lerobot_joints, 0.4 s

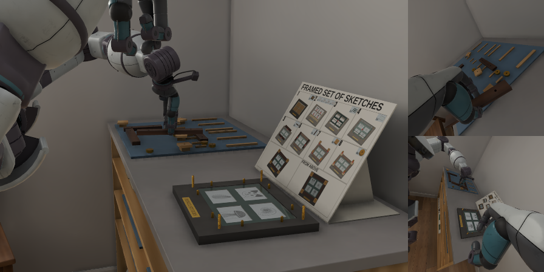R joints 141 97 -44 119 132 -104 -3, 342 -444 384, 0 0 -100, 71 71 0, 16, tips 24 32 133, 26 84 135, 8 55 93. L joints 153 51 -108 127 82 -112 140, 621 252 101, 0 0 -100, -34 -94 0, 25, tips 21 -36 153, 30 -81 154, 5 -82 154. Torso joints 276. Base. Camera 167 -1109 427, 38 90 -24, 92 -39 0
{"right_j1.pos": 141.2, "right_j2.pos": 97.3, "right_j3.pos": -44.1, "right_j4.pos": 119.3, "right_j5.pos": 132.1, "right_j6.pos": -103.9, "right_j7.pos": -3.0, "right_grip.pos": 14, "right_thumb_x.pos": 24.1, "right_thumb_y.pos": 32.4, "right_thumb_z.pos": 132.8, "right_index_x.pos": 25.6, "right_index_y.pos": 83.5, "right_index_z.pos": 134.7, "right_middle_x.pos": 8.5, "right_middle_y.pos": 54.6, "right_middle_z.pos": 92.8, "left_j1.pos": 152.6, "left_j2.pos": 50.6, "left_j3.pos": -107.7, "left_j4.pos": 127.2, "left_j5.pos": 82.0, "left_j6.pos": -112.3, "left_j7.pos": 140.1, "left_grip.pos": 21, "left_thumb_x.pos": 21.5, "left_thumb_y.pos": -36.0, "left_thumb_z.pos": 152.8, "left_index_x.pos": 29.7, "left_index_y.pos": -81.5, "left_index_z.pos": 154.3, "left_middle_x.pos": 5.5, "left_middle_y.pos": -82.1, "left_middle_z.pos": 154.4, "t1.pos": 276.4, "forward.pos": 0.0, "left.pos": 0.0, "turn_left.pos": 0.0}

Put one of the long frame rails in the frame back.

{"right_j1.pos": 141.2, "right_j2.pos": 97.4, "right_j3.pos": -44.2, "right_j4.pos": 119.3, "right_j5.pos": 132.1, "right_j6.pos": -103.8, "right_j7.pos": -3.0, "right_grip.pos": 14, "right_thumb_x.pos": 24.1, "right_thumb_y.pos": 32.2, "right_thumb_z.pos": 132.8, "right_index_x.pos": 25.6, "right_index_y.pos": 83.6, "right_index_z.pos": 134.6, "right_middle_x.pos": 8.5, "right_middle_y.pos": 54.6, "right_middle_z.pos": 92.8, "left_j1.pos": 151.6, "left_j2.pos": 39.7, "left_j3.pos": -103.9, "left_j4.pos": 130.8, "left_j5.pos": 81.5, "left_j6.pos": -107.2, "left_j7.pos": 135.9, "left_grip.pos": 9, "left_thumb_x.pos": 22.3, "left_thumb_y.pos": -47.4, "left_thumb_z.pos": 150.2, "left_index_x.pos": 29.5, "left_index_y.pos": -74.6, "left_index_z.pos": 152.5, "left_middle_x.pos": 5.7, "left_middle_y.pos": -78.6, "left_middle_z.pos": 153.4, "t1.pos": 276.5, "forward.pos": 0.0, "left.pos": -0.1, "turn_left.pos": 0.0}
